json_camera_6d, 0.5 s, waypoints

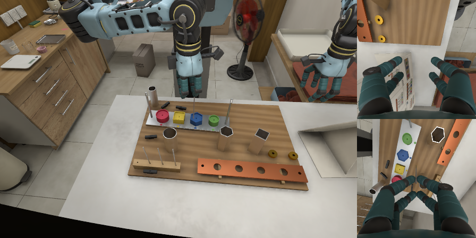R 30 -81 539, 4 65 76, 20 74 -64, 1, tips 19 -9 131, 19 8 131, -19 7 131, -19 -7 130. L 450 -94 598, 4 65 76, 6 -76 64, 55, tips 18 36 130, 19 -36 131, -19 -36 131, -19 36 131. Base. Camera 608, -4 -65 -76
{"right": {"position": [0.030, -0.081, 0.539], "rotation": [0.979, -0.178, 0.097, 0.198, 0.739, -0.644], "gripper": 0.001, "thumb": [0.019, -0.009, 0.131], "index": [0.019, 0.008, 0.131], "middle": [-0.019, 0.007, 0.131], "ring": [-0.019, -0.007, 0.130]}, "left": {"position": [0.450, -0.094, 0.598], "rotation": [-0.997, -0.020, 0.072, 0.062, -0.763, 0.644], "gripper": 0.055, "thumb": [0.018, 0.036, 0.130], "index": [0.019, -0.036, 0.131], "middle": [-0.019, -0.036, 0.131], "ring": [-0.019, 0.036, 0.131]}, "base": [0.000, 0.000, 0.000]}

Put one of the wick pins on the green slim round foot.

{"right": {"position": [0.117, -0.096, 0.607], "rotation": [0.979, -0.183, 0.093, 0.199, 0.739, -0.643], "gripper": 0.000, "thumb": [0.019, -0.008, 0.130], "index": [0.019, 0.006, 0.130], "middle": [-0.019, 0.007, 0.130], "ring": [-0.019, -0.007, 0.130]}, "left": {"position": [0.450, -0.094, 0.598], "rotation": [-0.997, -0.021, 0.072, 0.062, -0.763, 0.644], "gripper": 0.056, "thumb": [0.018, 0.036, 0.130], "index": [0.019, -0.036, 0.131], "middle": [-0.019, -0.036, 0.131], "ring": [-0.019, 0.036, 0.131]}, "base": [0.000, 0.000, 0.000]}
